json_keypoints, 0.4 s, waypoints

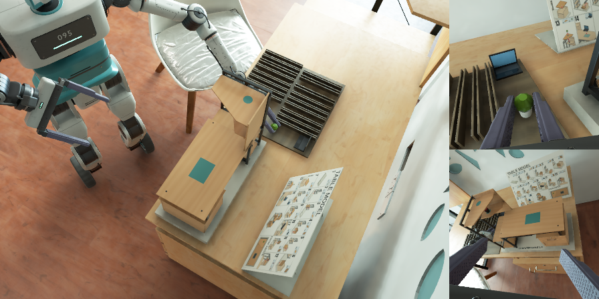R 506 -73 503, 38 64 -66, 34 -77 -54, 128. L 633 574 36, 85 15 -50, 17 -98 0, 31. Base. Camera 1188 -146 1457, -37 30 -88, 58 81 3
{"right": {"points": [459.5, -150.5, 582.8, 480.1, -16.8, 543.3, 531.0, -130.0, 463.1]}, "left": {"points": [530.4, 555.6, 96.6, 637.1, 548.3, 36.4, 628.3, 598.7, 36.4]}, "base": [0.0, 0.0, 0.000]}

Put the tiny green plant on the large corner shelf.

{"right": {"points": [459.5, -150.4, 582.0, 480.1, -16.7, 542.4, 531.0, -129.9, 462.3]}, "left": {"points": [528.7, 554.9, 147.3, 635.4, 547.6, 87.2, 627.0, 597.0, 87.3]}, "base": [-0.5, 0.0, 0.000]}
